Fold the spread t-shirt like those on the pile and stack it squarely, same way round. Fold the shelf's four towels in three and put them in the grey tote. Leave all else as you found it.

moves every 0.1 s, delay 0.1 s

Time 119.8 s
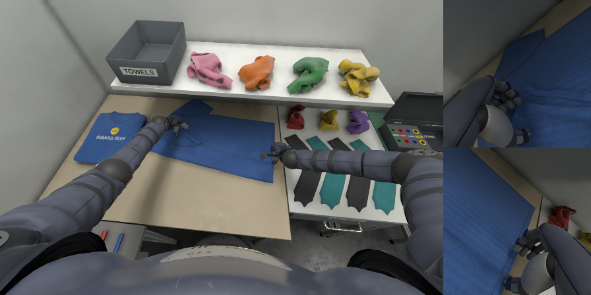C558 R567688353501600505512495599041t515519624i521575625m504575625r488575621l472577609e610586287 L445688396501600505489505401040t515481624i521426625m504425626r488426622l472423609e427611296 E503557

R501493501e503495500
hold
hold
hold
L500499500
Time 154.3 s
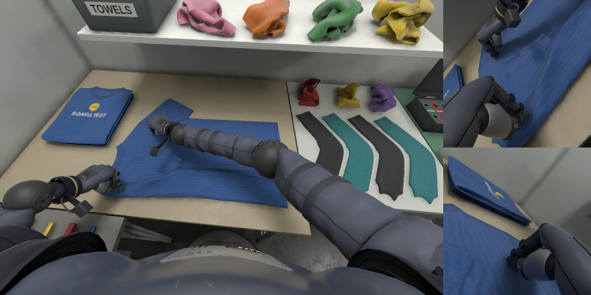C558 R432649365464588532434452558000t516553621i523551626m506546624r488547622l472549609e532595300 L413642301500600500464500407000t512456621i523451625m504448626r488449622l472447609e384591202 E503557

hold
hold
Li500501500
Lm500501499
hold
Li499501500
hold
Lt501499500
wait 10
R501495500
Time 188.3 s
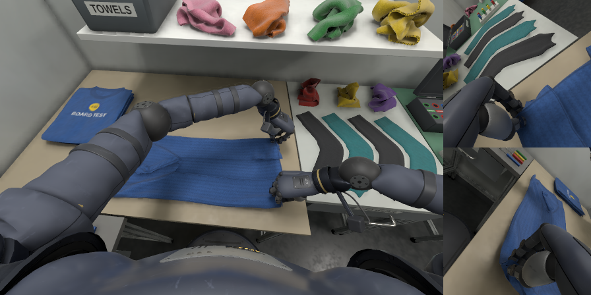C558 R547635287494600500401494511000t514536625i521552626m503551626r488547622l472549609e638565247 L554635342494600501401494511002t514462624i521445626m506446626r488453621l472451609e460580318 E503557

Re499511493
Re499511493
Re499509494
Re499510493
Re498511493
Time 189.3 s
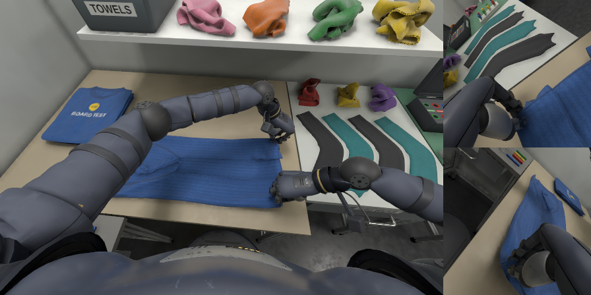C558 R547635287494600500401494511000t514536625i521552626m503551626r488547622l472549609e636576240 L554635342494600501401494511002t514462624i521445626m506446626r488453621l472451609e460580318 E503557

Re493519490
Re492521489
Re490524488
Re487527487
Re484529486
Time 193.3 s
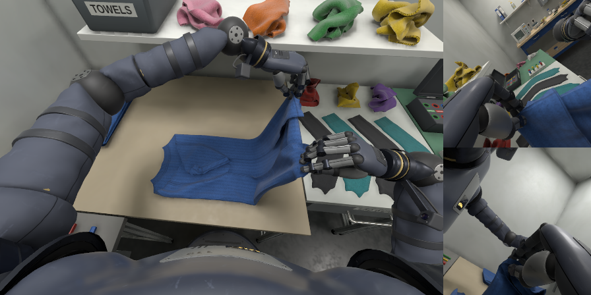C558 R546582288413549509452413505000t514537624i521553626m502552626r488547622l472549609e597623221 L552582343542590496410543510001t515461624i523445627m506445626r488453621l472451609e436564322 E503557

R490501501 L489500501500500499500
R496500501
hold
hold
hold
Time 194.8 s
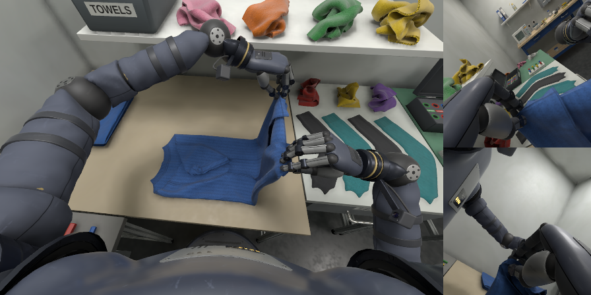C558 R535584290412546509454411505000t514538624i521553626m502552626r488547622l472549609e593625222 L542583345544590495411544510001t515461624i523445627m506445626r488453621l472451609e429566321 E503557

R464513504500501497500 L474509504
R463514504500500497500 L472511504
R463515504499500497500 L472512504e479506492
R464516505499500497500 L473512504
R466516504500500497500 L473513504
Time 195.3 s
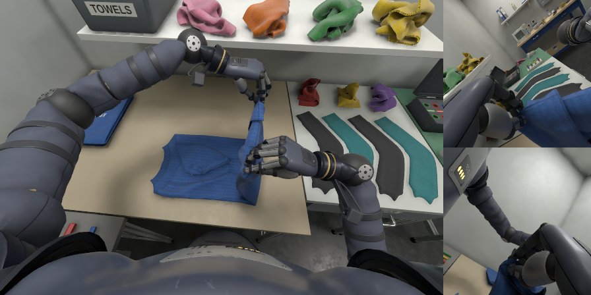C558 R516591292414551509450414506000t514538624i521553626m502552626r488547622l472549609e587629225 L528588347544590496411544510001t515461624i523445627m506445626r488453621l472451609e419570317 E503557

R469516504500501496500 L473514504
R470517504500501493500 L473514504
R472517503499500489500 L474515503
R473516503498500487500 L475515503
R474516503499501486500 L476516504
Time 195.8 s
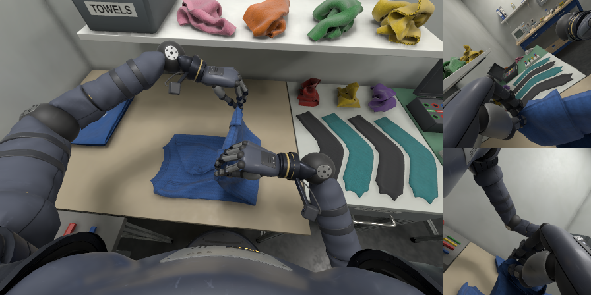C558 R500601294422562508438422507000t514537624i521553626m502552626r488547622l472549609e582631230 L513596349544590496411544510001t515461624i523445627m506445626r488453621l472451609e409575312 E503557

R475517503499500486500 L476517504e487506490
R477518503499500486500 L476518503499500499500e487506489
R477518502499500486500 L476520503
R477518502499500487500 L477520503500501499500
R478517503498501487500e487501524 L478521503500501499500
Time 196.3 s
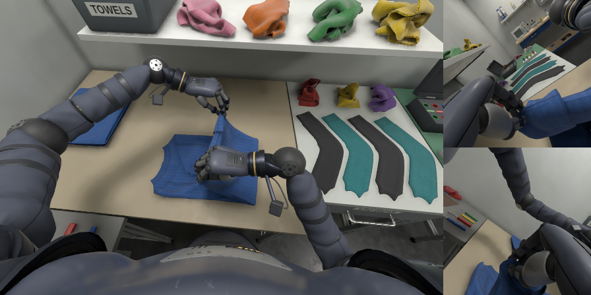C558 R487612296441580506420440508000t514537624i521553626m502552626r488547622l472549609e577632242 L500606351545589495411545510001t515461624i523445627m506445626r488453621l472451609e402580306 E503557

R478517503498501486500e491498529 L478521503500500499500
R478517502499500486500e493494532 L478521503500500499500
R478517502499500486500e493492533 L477521503500500499500
R478517502499500486500e490491534 L477521503500500499500
R478516502499500486500e486490533 L478520503
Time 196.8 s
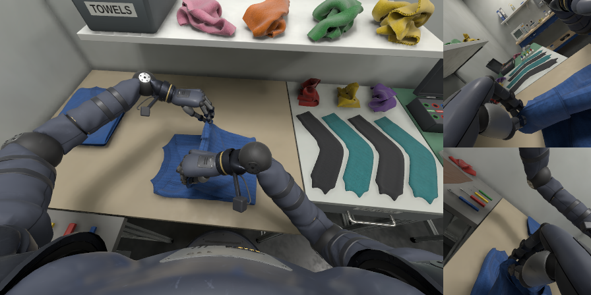C558 R477621297461592504409461510000t514537624i521552626m502551626r488547622l472549609e572630258 L489617353547588495412547510001t515461624i523445627m506445626r488453621l472451609e397585300 E503557

R478516502499500487500e480492527 L477521502
R479516502499500487500e474494520 L477521502
R479516502498500486500 L478520502
R479516502498500486500 L478519503
R479516502499500487500e474488520 L477520503
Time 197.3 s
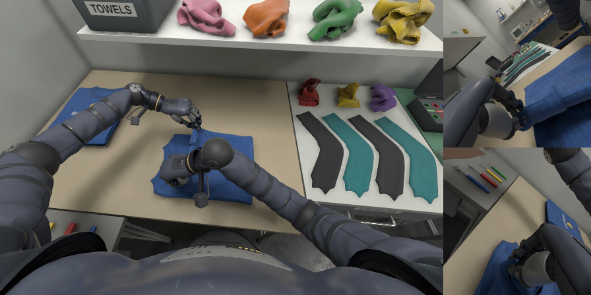C558 R465631299489599501401489511000t514537624i521552626m502551626r488547622l472549609e560626272 L476629355547588495413548510001t515461624i523445627m506445626r488453621l472451609e395588296 E503557

R479515502499500487500e478483525 L478520502
R482514502499500488500e481481526 L480519502
R485512502499500489500e483482522 L482517502
R489509501499500492500e487485517 L487512501
R492506500500500495500e492489511 L492507500
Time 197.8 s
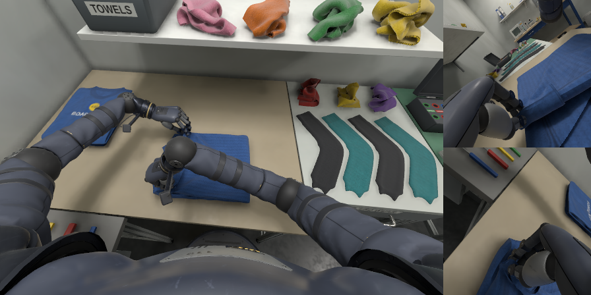C558 R457639300512599498401512511000t514537624i521552626m502551625r488547622l472549609e548617284 L465639356547588495413548510001t515461624i523445627m506445626r488453621l472451609e394591293 E503557

Re497495505 L497503500
R499500500
hold
L500500500
hold
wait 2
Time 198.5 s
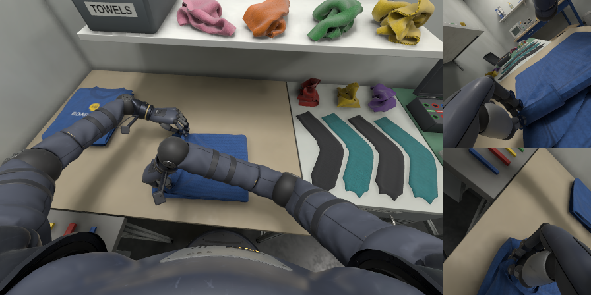C558 R455640300515599498402515511000t514537624i521552626m502551625r488547622l472549609e546614287 L464640356547588495413548510001t515461624i523445627m506445626r488453621l472451609e395591293 E503557

L500500500
R497503499e499498502 L498502500500500504500
R494507499e499496504 L497505500501500509500
R493508499e498496505 L496506500501500512500
R495506500e499496505 L497505500501500512500
R497503500e499497503 L498503500501500507500
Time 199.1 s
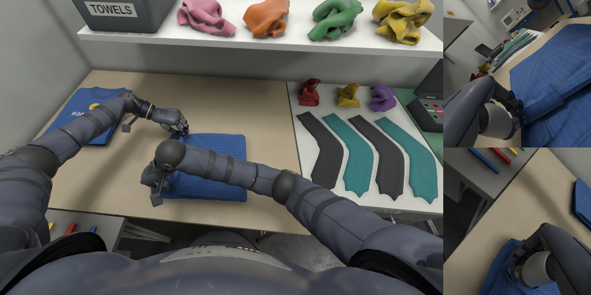C558 R453643300515599498402515511000t514537624i521552626m502551625r488547622l472549609e545613288 L462642356535593496407536511001t515461624i523445627m506445626r488453621l472451609e394589294 E503557

R499501500
hold
hold
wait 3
R500500500500500501500e503499503 L501500499500500504500i496523490m499512494
R500500500500500502500t504526489i499486494m502495497r499504500l499504501e506497505 L501500499501500507500t503475489i497515493m499507496r499496501l499496501
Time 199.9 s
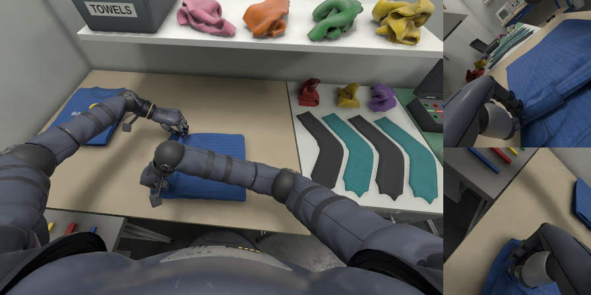C558 R452643300515599498402515511000t514537624i521552626m502551625r488547622l472549609e545612289 L462643356532595497406532511001t515462624i523445627m506445626r488453621l472451609e393588294 E503557

R501500500500500503500t502507497i500502499m501506499r499512500l499510501e508497505 L501499500501500508500t501494497i498500498m499497498r500489501l499490501
R500500500500500504500t501493500i500512501m501511500r500516500l500516500e509497504 L500499500501500508500t500508500i499491499m500490499r500484501l500484500
R499500500500500505500t500490500i499511499m501513500r500511500e509498504 L499500500501500509500t501511500i500487500m500490499r501487500l500486500
R498501500501500505500t500488501i499512499m501511500r501509500l501507499e508498503 L498500500501500510500t501513501i500490499m500491500r500492499l501493499
R496502500501500505500t500493500i500506499m500505500l501505500e507498503 L497501500501500510500t500507500i500495499m500496500r500495499l501495499
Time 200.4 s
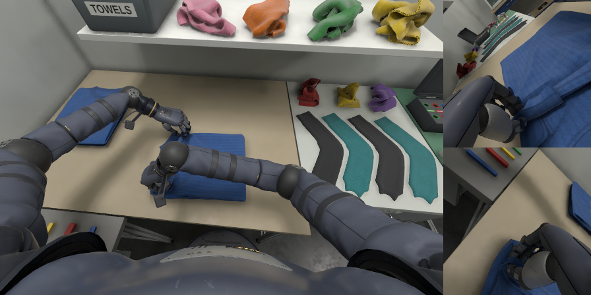C558 R452643300510600499401510511008t515536624i521559626m504559625r487560622l472561610e549611292 L461643356519598498403519511009t515464624i521440626m504439625r487441622l472439610e392585296 E503557

R495503501500500505500t500498500i500502500m500501500l500503500e505498503 L496502500501500510500t500501500i500501499m500499500
R493504501500500504500t500501500m500499500e502497503 L493503501501500508500m500501500
R491503501500500503500m500499500e498496503 L490503501501500506500l500499500
R489502501500500502500e494494504 L487503501500500504500
R488502500e491493505 L487502501
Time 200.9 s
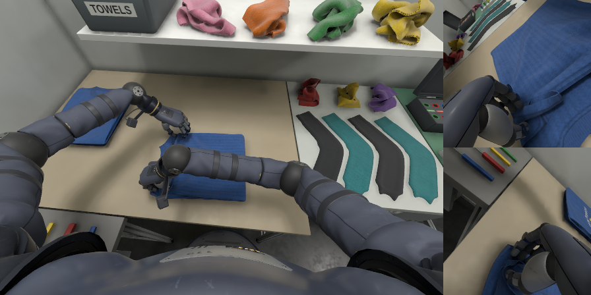C558 R448645300501600500401501511023t515528624i521566625m504566625r488566622l472567609e550609293 L457644356502600500401502511023t515472624i521434625m504434625r488434621l473432609e392581297 E503557

R487501501e490492506 L487501501
R487501501e489492506 L486501501
R487500501e489491505 L486501501
R488499501e489491505 L486500501
R489497501t501501500e491490506 L488496501
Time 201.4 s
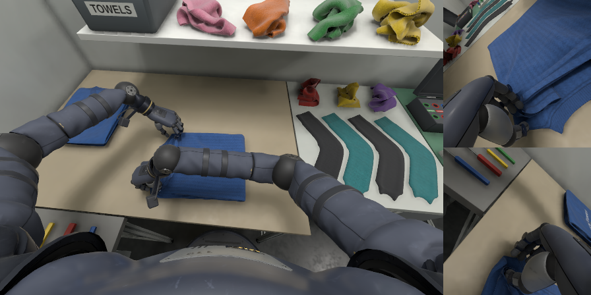C558 R442645301500600500401500511023t515528624i521566625m504566625r488566622l472568609e545605296 L450645357500600500401500511022t515472624i521435625m504434625r488434621l473432609e390581296 E503557

R491492501e492488508 L491492501
R495485501e495484511 L495485501
R498480500e498485510 L498480500
R501478499t500499500e500488508 L501478500
R503480499e502487509 L503480500
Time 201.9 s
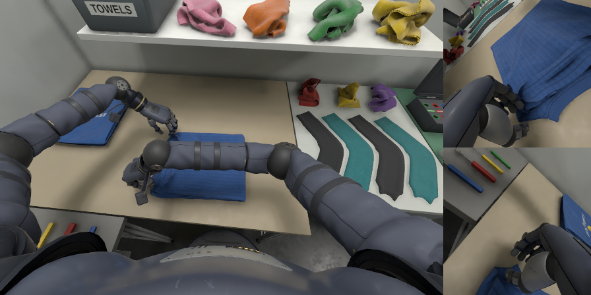C558 R438640301500600500401500511022t515529624i521566625m504566625r488566622l472568609e541598301 L446639357500600500401500512022t515472624i521435625m504434625r488434621l473432609e388578295 E503557

R503488500e502489507 L503488500
hold
R500500500
hold
Rt500504500i500495500m500496500r500495500l500495500 L500500499t500497500i500503500m500504500r500503500l500504500
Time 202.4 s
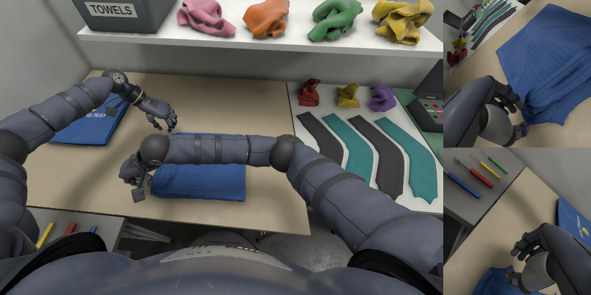C558 R438635301500600500401500511023t515528624i521566625m504566625r488566622l472568609e542594303 L446634358500600500401500512022t515472624i521435625m504434625r488434621l473432609e387576295 E503557

R504499500500503500500t500505500m500495500 L501500498500499500500t500496500r500504500
R508499501500506500500t500505500i500494500m500495500r500494500l500494500 L503500498i500504500m500504500r500504500l500504500
R514500503500509500500t500505500i500494500m500495500r500494500l500494500 L505500497500498500500t500497500i500504500m500505500r500504500l500504500
R520500504500513500500t500504500i500494500m500495500r500494500l500494500 L507500496500497500500t500497500i500504500r500504500l500504500
R524500504500516500500t500504500i500494500m500495500r500494500l501494500 L508501494501496500500t500497500i500504500m500505500r500504500l500504500
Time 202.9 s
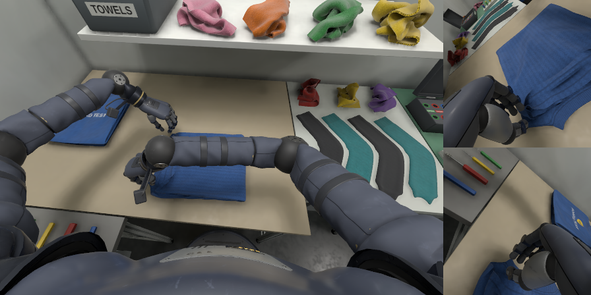C558 R443634302500600500402500521010t515534624i521558626m504559625r488558622l472560609e545595303 L448634356500600500400500509013t515468624i521439625m504440625r488439621l473438609e387576294 E503557

R526500504500518500500t500505500i500494500m500495500r500494500l501494500 L509501493500496500500t500497500i500504500m500505500r500504500l500504500
R526500504500519500500t499505500i500495500m500495500 L509501493500496500500t500497500i500504500m500505500r500504500l500504500
R526500504500519500500t499505500m500495500 L509501494500496500500t500496500i500504500m500505500r500504500l500504500
R526500505500518499500m500499500 L509501493500496500500i500504500m500504500r500504500l500504500
R526500505500518499500t501510497i499494498m500497499 L509501493500496500500t499496500i500504500r500504500l500504500
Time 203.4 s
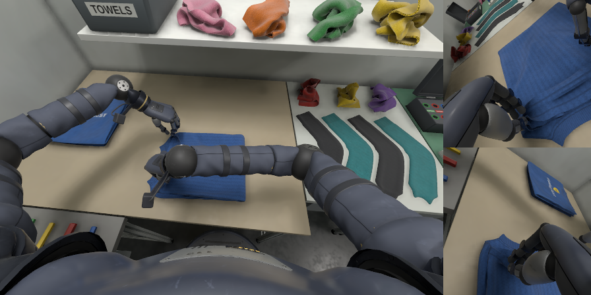C558 R457634304499600500415500553000t515540625i521552626m504552626r488551622l473553609e556601301 L453635353500600500400500502001t516463624i521445625m504447625r488445621l472444609e385576292 E503557

R525499504500519500500t502519492i499489495m500495497 L509501493500496500500t499496500i500504500r500504500
R524500503500519500500t503522491i499487495m500494497e512506495 L509501494500496500500t500496500r500502500
R524500503500518499500t502513495i500492496m500497498 L509501494500496499500t500499500i500501500r500501500e497497498
R524500503500518499500t502504499i499495498m500499500 L509501494500496499500t501491497i499506498m500503499
R524500504500519499500t501499500i499498499m501500500 L509500494500496500500t503479491i499512495m500506497
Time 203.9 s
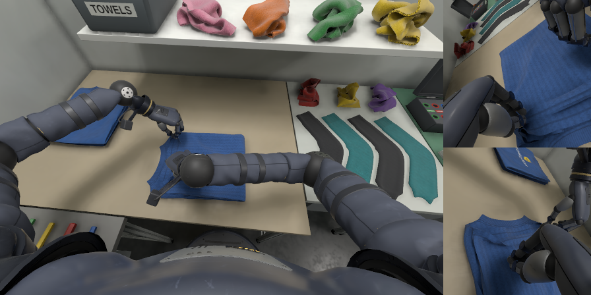C558 R470634306499600500439500579000t514544624i522550626m504550624r488551622l473553609e564605297 L457635349500600500400500494000t515460624i521448626m504449625r488449621l472447609e384576291 E503557

R523500504500519499500t501500500i499500500 L509501493500496500500t504469483i498518491m500509495
R523501503500518500500t501502499i501500500m500499500 L509501493500496500500t503476489i498514494m500506497
R523501503500518500500t501504498m500499500 L509501493500496500500t503486494i498509496m501503498
R523501503500518499500 L509501493500496500500t502497499i500504499m501501500
R522501503500519499500t501503499 L509501494500496500500t502502500i502502499m500499500
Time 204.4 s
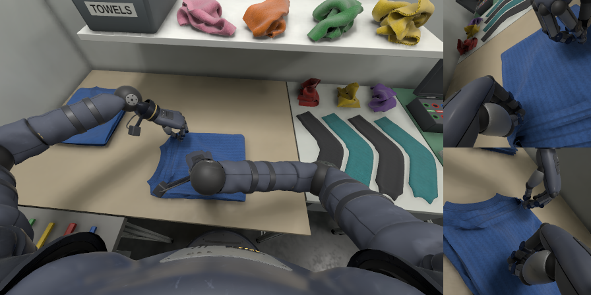C558 R483634308499600499470500595000t514541624i522549625m504550625r488551622l473553609e568609293 L462636346500600500401500486000t514455623i520448626m504450625r488449621l472447609e383576290 E503557

R521502503500519499500t501504499 L509501494500496500500i501502499
R521503503500518500500e504505494 L509501494500496500500t500501499
R521504502500518500500e504505494 L509501493500496500500
R520504502500518500500e503500499 L510501493500496500500
R517503502500517500500e507473524 L509501494500497500500m501501500
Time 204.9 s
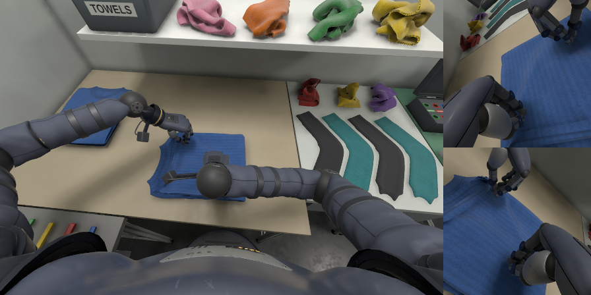C558 R493635309499600500501500600000t514541624i522549625m504550625r488551622l473553609e570613289 L466636343500600500402500480000t514458622i522448625m503450625r488449621l472447609e383576290 E503557

R515503502500515499500e508455539 L507501495500497500500t501499500
R513503503500511499500e504462530 L504501497
R509502501500507499500e502478516 L503500498500498500500i500502500
Re500489507 L502499498
R501499499500501500500
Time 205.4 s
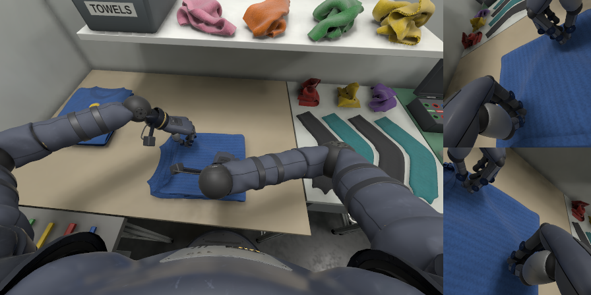C558 R501637310500600501525499597000t514541624i522549625m504550625r488551622l473553609e574598301 L470637340500600500403500474000t514458623i522449626m504450625r488449621l472447609e383576290 E503557

R500500500 Lt500498500i499502499
Rt500503499
hold
Ri500501500
hold
L500500500
R500500501 L500500502 B499500500
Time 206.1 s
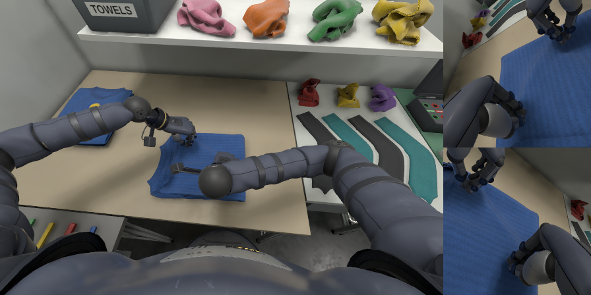C558 R501637310500600500525500597000t514541624i522549625m504550625r488551622l473553609e573597301 L470637340500600500403500474000t514458623i521449626m504450625r488449621l472447609e383576290 E503557

R500500503 L500500503 B498500500
R501500504 L500500503 B496500500
R501500504 L501500504t501498500 B495500500
R500499505 L501499506t501497500i499503499 B494500500
R500499507 L501499507 B493500500
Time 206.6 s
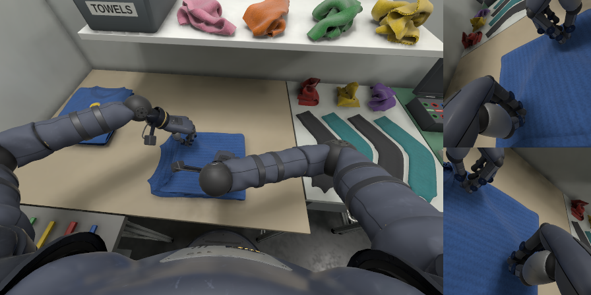C558 R501637312500600500525500597000t514540624i522549625m504550625r488551622l473553609e574597301 L470637342500600500403500474000t514458623i521449626m504450625r488449621l472447609e384577291 E503557

R501500509 L501500509 B491500500
R501500510 L501500509t501498499i500503499 B490500500
R500500510 L500499510 B489500500
R500500511 L500499511 B489500500
R501500512 L501500512 B488500500
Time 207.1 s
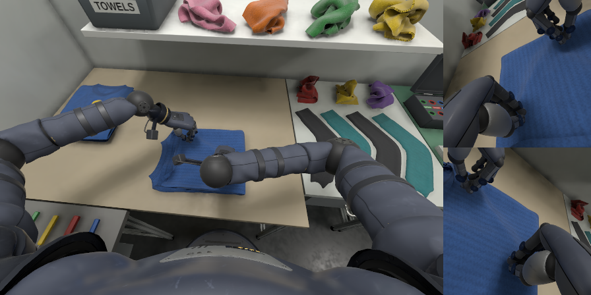C558 R502637317500600500525500597000t514540624i522549625m504550625r488551622l473553609e575596302 L470637347500600500403500474000t514458624i521448626m504450625r488449621l472447609e386577293 E503557

R501500513 L501501513 B487500500
R501500514e502493504 L501500514 B486500500
R501499514 L501499514 B485500500
R501499515 L500499515 B484500500
R501500516 L501500516 B484500500
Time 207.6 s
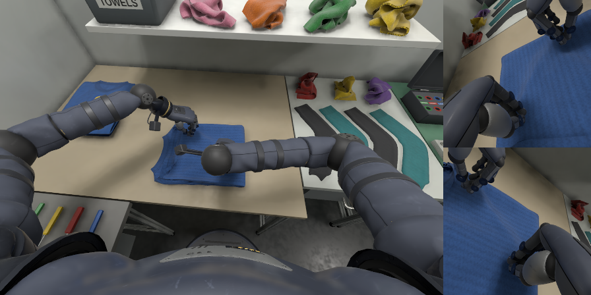C558 R502637324500600500525500597000t514540624i522549625m504550625r488551622l473553609e576593303 L471637354500600500403500474000t514458623i521448626m504450625r488449621l472447609e390578297 E503557

R501500516t500503498 L501500516 B484500500
R501500516 L501500517e509498509 B484500500
R501500517 L501500517 B483500500
R501499517 L501500516 B483500500
R501499516 L501499516 B483500500
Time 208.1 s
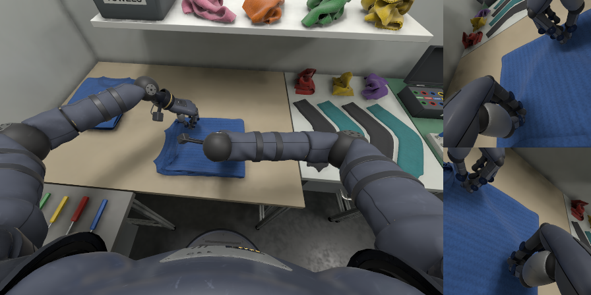C558 R503637333500600500525500597000t513540623i522549625m504550625r488551622l473553609e577591304 L471637363500600500403500474000t514458623i521448626m504450625r488449621l472447609e395578301 E503557

R501500516 L501499517 B483500500
R501500517500500500500 L501500517 B483500500
R501500517e499493504 L501500517 B483500500
R500499516 L501500516 B484500500
R501500515 L501500515 B484500500
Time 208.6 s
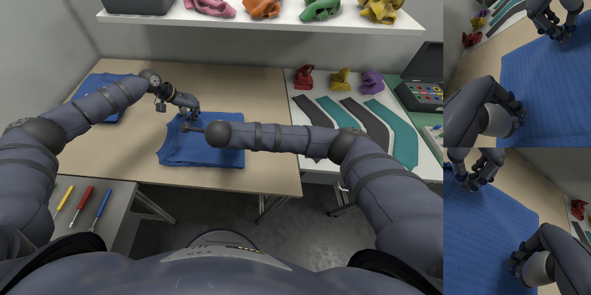C558 R503637342500600500526500597000t513540623i522548625m504550625r488551622l473553609e577589305 L472637372500600500403500474000t514458623i521448626m504450625r488449621l472447609e402579306 E503557

R501500515 L501500515 B484500500
R501500515 L500500515 B485500500
R501499514 L501499514 B486500500
R501500514 L501500514 B487500500
R501500513 L501500513 B487500499
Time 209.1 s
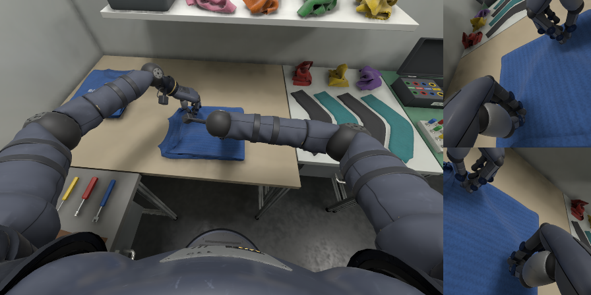C558 R504637350500600500525500597000t513540623i522548625m504550625r488551622l473553609e576587307 L472637380500600500403500474000t514458623i521448626m504450625r488449621l472447609e408579310 E503557

R501500511 L501500512t501499499 B488500500
R501500510 L500500510 B489500500
R500500509 L500500509 B490500500
R500500509 L500500509 B491500500
R500500508 L501500508 B493500500
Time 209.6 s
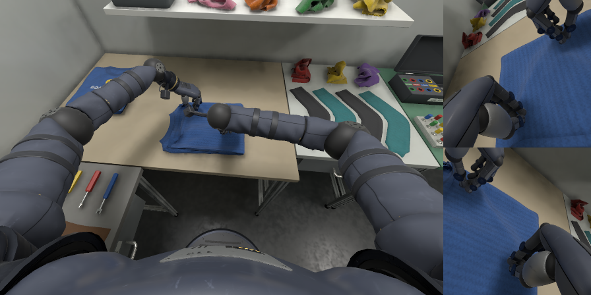C558 R504637356500600500526500597000t513540623i522548625m504550625r488551622l473553609e575586307 L473637386500600500403500474000t514458623i521449626m504450625r488449621l472447609e415579313 E503557

R500500506 L500500507 B494500500
R500500505 L501500505 B494500500
R501500504 L500499504 B495500500
R501499502 L500499502
R500499502 Lt501498500 B499500500
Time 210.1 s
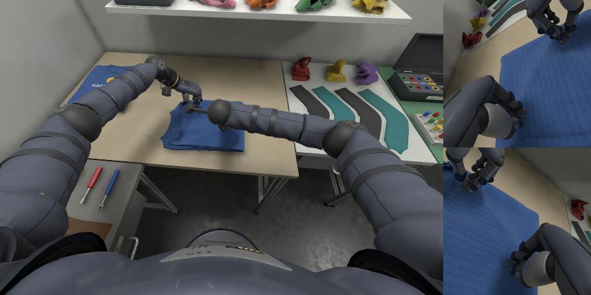C558 R504637359500600500525500597000t513540623i522548625m504550625r488551622l473553609e575586307 L473637389500600500403500474000t514459623i521449626m504450625r488449621l472447609e419578314 E503557

hold
L500501501
R500500499
hold
hold
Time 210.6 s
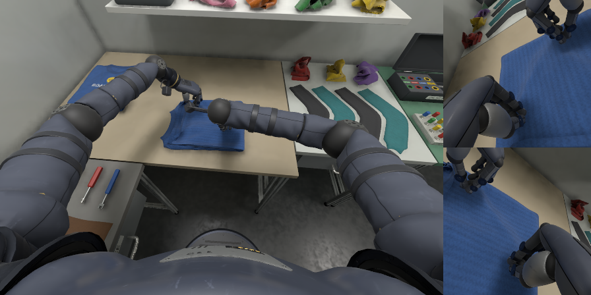C558 R504637360500600500525500597000t513540623i522548625m504550625r488551622l473553609e574586308 L473637390500600500403500474000t514458623i521449626m504450625r488449621l472447609e419578315 E503557

hold
R500503500 L500503500
R500506500 L500506500
R500511500 L500511500
R500515500t501504499 L500514500
R500517500 L500515500
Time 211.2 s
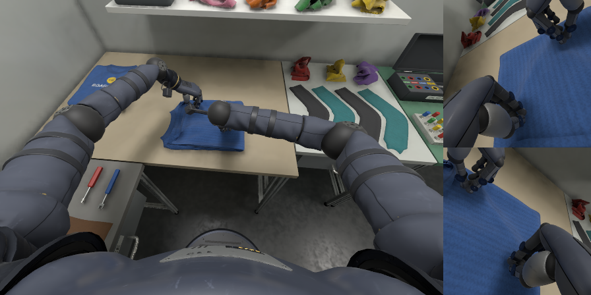C558 R504639360500600500525500597000t513540623i522548625m504550625r488551622l473553609e574587307 L473639390500600500403500474000t514458623i521449626m504450625r488449621l472447609e420580315 E503557

R500516500 L500515500
R500513499i500501500r500497500l500499500 L500512499
R500508500t502516494i499492496m500497498r500496500l500496500 L500508499t501492497i500505498m500503499r500504500l500504500
R500504500t504528487i498485493m500493496 Lt503479492i499512495m500506498
Rt506534483i497482491m501492496 Lt505469484i498518491m501509495
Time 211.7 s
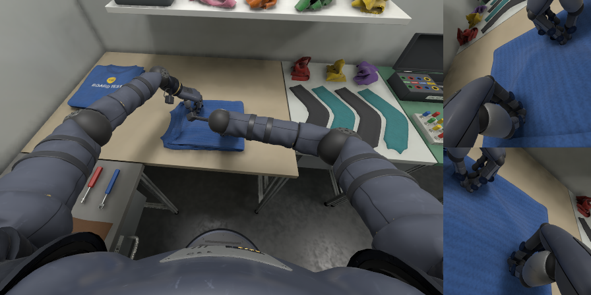C558 R504647360500600500526500597000t514540623i522548625m504550625r488550622l473552610e573590305 L473646390500600500403500474000t514458623i521449626m504450625r488449621l472447609e423583315 E503557

L500501500t505470484i497518491
hold
Lm499509495
Ri497482491
Li496518491
